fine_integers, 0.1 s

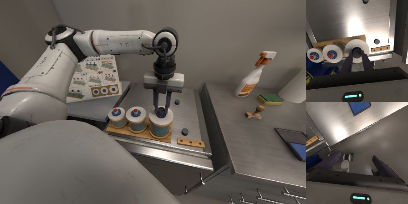R 400 -300 245, 0 0 -100, -11 -99 0, 128. L 390 223 157, 0 0 -100, 47 -88 0, 32. Base. Head 40 42. Camera 134 54 479, 57 48 -67, 64 -76 0
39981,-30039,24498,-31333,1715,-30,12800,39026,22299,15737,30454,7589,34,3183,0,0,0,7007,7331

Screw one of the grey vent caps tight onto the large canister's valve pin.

39996,-30049,24506,-31339,1714,-26,12800,38964,22376,15637,31377,543,23,2194,-6,-2,1,6989,7331
